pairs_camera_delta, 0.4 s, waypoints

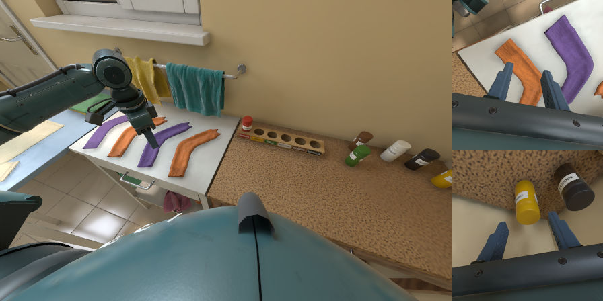R 744 51 450, 38 47 79, -36 -72 60, 61. L -233 -34 470, 0 64 77, -60 -61 52, 43. Base. Camera 1271, 0 -65 -76

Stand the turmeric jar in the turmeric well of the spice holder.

R: position x=+3 y=+4 z=+7 | base forward=+0 left=+0 turn_left=+0.0
